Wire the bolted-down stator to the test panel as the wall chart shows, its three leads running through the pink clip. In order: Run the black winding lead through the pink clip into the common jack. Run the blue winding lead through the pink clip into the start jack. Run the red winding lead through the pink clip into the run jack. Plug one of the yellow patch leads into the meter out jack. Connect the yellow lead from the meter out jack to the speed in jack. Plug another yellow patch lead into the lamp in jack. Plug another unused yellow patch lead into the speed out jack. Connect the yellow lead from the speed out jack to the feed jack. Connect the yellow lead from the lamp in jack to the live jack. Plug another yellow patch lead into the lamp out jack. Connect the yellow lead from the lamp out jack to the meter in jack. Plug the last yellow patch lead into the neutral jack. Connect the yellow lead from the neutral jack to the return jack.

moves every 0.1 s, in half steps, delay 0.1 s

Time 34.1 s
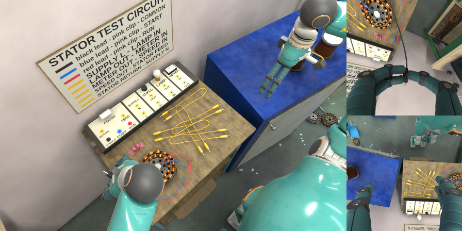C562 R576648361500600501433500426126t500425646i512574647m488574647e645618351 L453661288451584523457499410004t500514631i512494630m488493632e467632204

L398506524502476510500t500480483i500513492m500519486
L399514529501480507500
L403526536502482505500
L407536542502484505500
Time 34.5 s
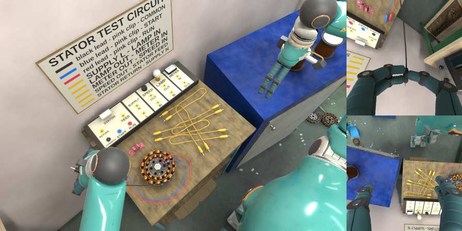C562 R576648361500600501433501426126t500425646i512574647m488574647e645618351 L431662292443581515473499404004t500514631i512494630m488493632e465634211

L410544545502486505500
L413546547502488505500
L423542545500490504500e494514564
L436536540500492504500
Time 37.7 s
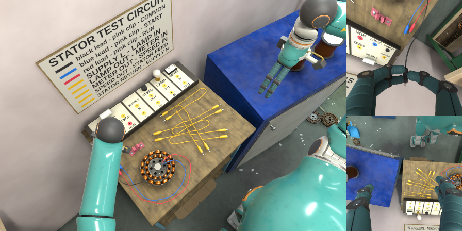C562 R576648361500600501433501426126t500425646i512574647m488574647e644618351 L434693320461591513465499406004t500514630i512494631m488492632e461643237

L568566544493514481500
L562568543493512483500
L546570538493510483500
L533574533493508483500e506532547
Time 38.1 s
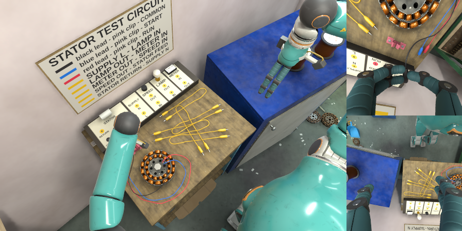C562 R576648361500600501433501426126t500425646i512574647m488574647e644618351 L450707329475596512455499411004t500514630i512494631m488492632e461648247

L511568528495506487500
L495560524496502489500
L483546521
L479530521499500497500
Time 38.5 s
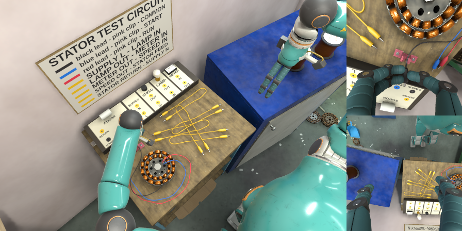C562 R576648361500600501433501426126t500425646i512574647m488574647e645618351 L453722335486599508452500412004t500514630i512494631m488492632e462656256

L481516516
L487508509
L493502505
hold
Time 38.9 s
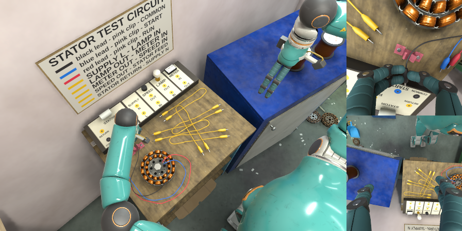C562 R576648361500600501433501426126t500425646i512574647m488574647e645618351 L450726339487599507452500412004t500514630i512494631m488492632e463660260

L500500500
hold
L498502499498500499500
L496506498494502490500
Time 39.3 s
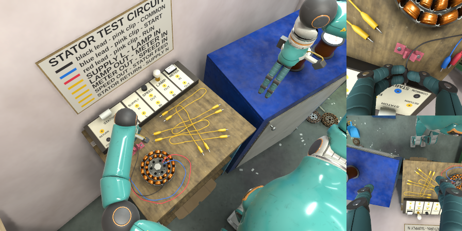C562 R576648361500600501433501426126t500425646i512574647m488574647e645618351 L449726339487599507452500412004t500514630i512494631m488492632e463660260

L495510496491504482500
L497516496492502485500
L496520498498502495500
L497522501502502505500
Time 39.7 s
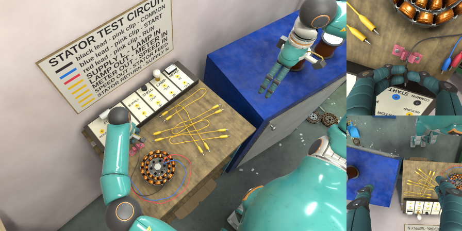C562 R576648361500600501433501426126t500425646i512574647m488574647e645618351 L449729338496600502450500413004t500514630i512494631m488492632e465663263

L497520501506500512500
L500518500507500512500
L501516498507500512500
L500512500505500509500
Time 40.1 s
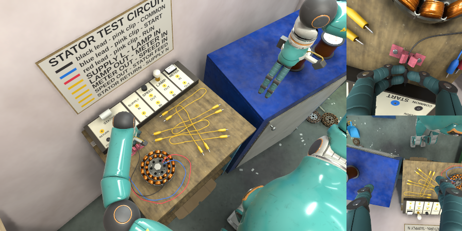C562 R576648361500600501433500426126t500425646i512574647m488574647e645618351 L448733338489599506450500414004t500514630i512494631m488492632e463664261

L500506500503500504500
L495502496
L489498490
L487498489
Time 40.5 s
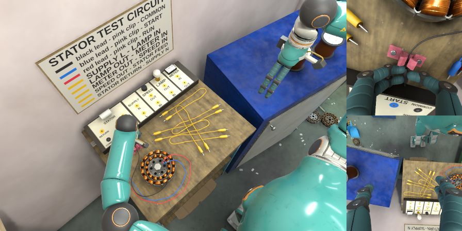C562 R576648361500600501433500426126t500425646i512574647m488574647e645618351 L447735337486599508450500414004t500514630i512493631m488492632e462664259

L491498491
hold
hold
hold
L495498497500498500500t500485490i500509495m500516488
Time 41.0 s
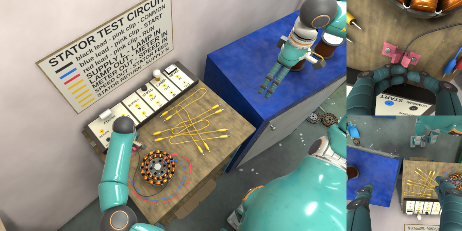C562 R576648361500600501433500426126t500425646i512574647m488574647e645618351 L446734336486599508450500414004t500514630i512493631m488492632e462664258

L492494494498494499500
L486486491500490500500
L483480490502486505500
L475472488504478511500
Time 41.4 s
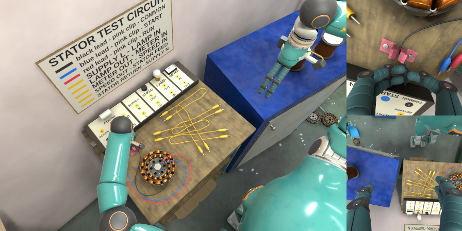C562 R576648361500600501433500426126t500425646i512574647m488574647e645618351 L444732335485599507454500411004t500514630i512494631m488493632e461663258

L472466489506476516500
L466466493508478521500
L460470496508482524500
L454476503507488523500
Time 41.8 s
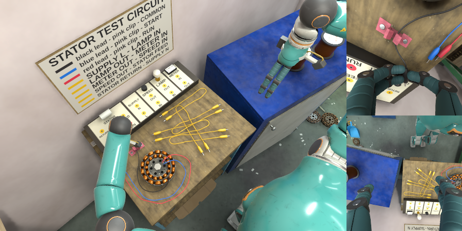C562 R576648361500600501433500426126t500425646i512574647m488574647e645618351 L437725333471595508470499405004t500514630i512494631m488493632e461659255

L450480507505494522500
L455486507504498520500
L462490506504500515500
L471494504504500511500
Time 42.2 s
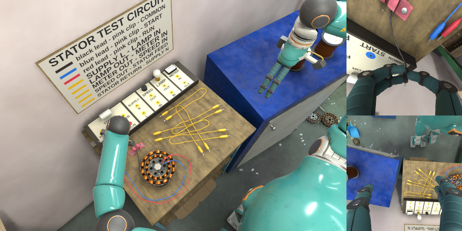C562 R576648361500600501433501426126t500425646i512574647m488574647e645618351 L426721334456589510474499403004t500514630i512494631m488493632e461657255

L481496502501500507500
L491498500500500504500
hold
L500500500
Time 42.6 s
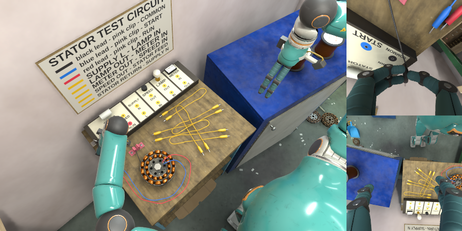C562 R576648361500600501433500426126t500425646i512574647m488574647e645618351 L423720335452587511474498403004t500514630i512494631m488493632e462657255

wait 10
R489508490t500504500i500496500m500496500
R476520480t500512500i500488500m500488500
R462532468e478494505
R454538462t500510499i500490499m500490499e469498514
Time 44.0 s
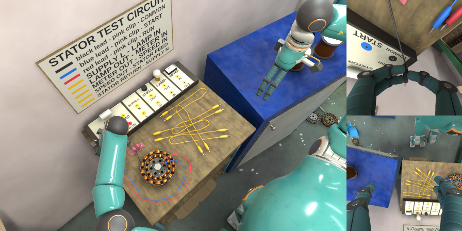C562 R574650359500600501433501426121t500430646i512569647m488569647e643617350 L423720335452587511474498403004t500514630i512494631m488493632e462657255

R458534467t500507499i500490499m500490499e471500515
R472524475t500506500i500489500m500489500e480498506
R486512487t500506500i500488500m500488500e490498502
Rt500506500i500494500m500494500
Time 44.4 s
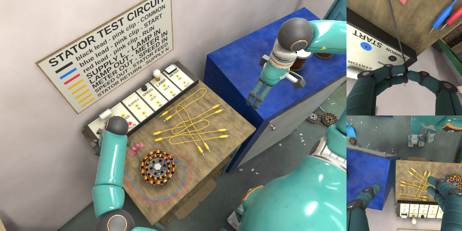C562 R565657352500600501433501426096t500441645i512555646m488555646e638616352 L423721335452587511474498403004t500514630i512494631m488493632e462657255

Rt500507500i500495500m500495500
Rt500508500i500496500m500496500
Rt500501500i500499500m500499500
Rt500507501i500491500m500491500
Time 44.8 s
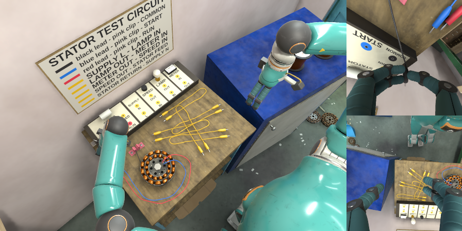C562 R565658352500600501433501426081t500449646i512547646m488547646e637616352 L423720335452587511474498403004t500514630i512494631m488493632e462657255

Rt500501500i500498500m500498500
Rt500504500
Rt500506500i500496500m500496500
R499498502t500518498i500486499m500486499
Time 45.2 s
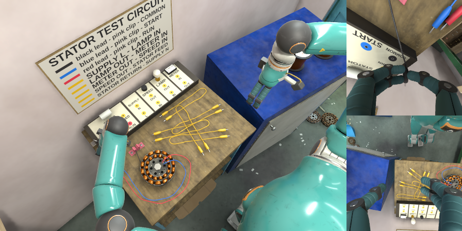C562 R565658352500600501433501426073t500453646i512543647m488543647e637616352 L423720335452587511474498403004t500514630i512494631m488493632e462657255

R500496504498502504500t500501500i500499500m500499500
R503496508499502506500t500496500i500505500m500505500
R506494510500502509500e518506500
R507490512499504511500e521506497
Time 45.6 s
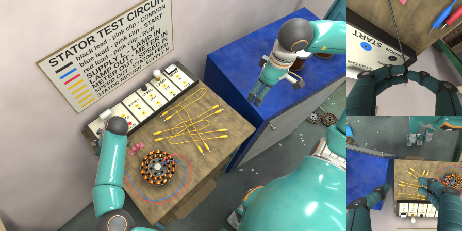C562 R565657353497600500432498427063t500459646i512539647m488539647e639617353 L423720335452587511474498403004t500514630i512494631m488493632e462657255

R508488515498504513500t500498500e526512501
R508488520498504514500e529516505
R508488521497504516500i500501500m500501500e531518506
R508488524496504518500e533522509
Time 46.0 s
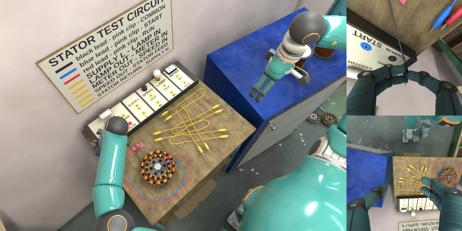C562 R566655356488599499430491429071t500455646i512543646m488543646e644620353 L423720335452587511474498403004t500514630i512494631m488493632e461657255

R508486524497504521500e534528512
R508486524496502522500e536532513
R506488525493502523500e534536516
R503488526492500525500e531538519
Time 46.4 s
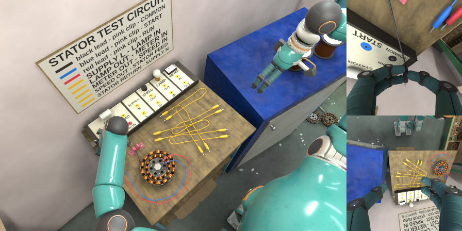C562 R568651362470595496432476431072t500455646i512544646m488544646e653627357 L423720335452587511474499403004t500514630i512494631m488493632e461657255

R501490525492498525500e527542522
R498492523492498525500e522544524
R491492520492496525500e516546527
R485494517492494525500e509546531
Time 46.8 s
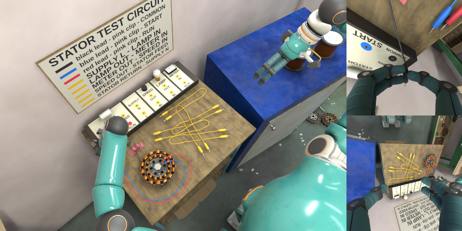C562 R568649366455589490438461432072t500455646i512544646m488544646e658635361 L423720335452587511474499403004t500514630i512494631m488493632e461657255

R481494513492492525500e502546532
R472492509493490523500e493544534
R465492503493488523500e485540537 Le502494501
R461492497492486521500e478538536
